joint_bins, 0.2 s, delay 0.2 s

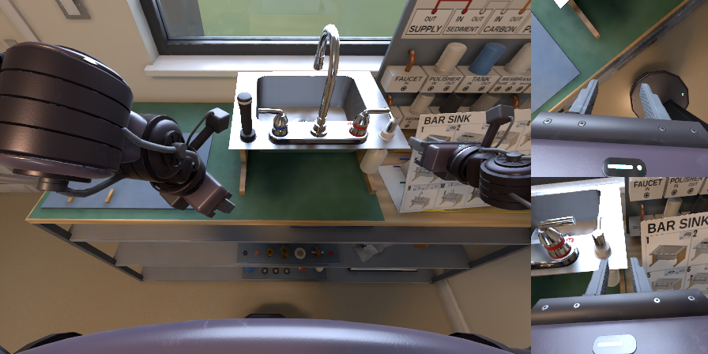R joints 23 114 -44 135 -5 -27 109, 507 -363 275, 88 0 -47, 0 -100 0, 30. L joints 129 45 -101 143 -72 10 147, 358 93 282, 31 -16 -94, -68 -73 -10, 60. Torso joints 764. Base. Head 0 53. Camera 128 -1 647, 60 0 -80, 0 -100 0

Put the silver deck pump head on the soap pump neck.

131 134 124 129 131 132 129 140 128 128 128 128 128 128 128 140 128 128 128 128 128 128
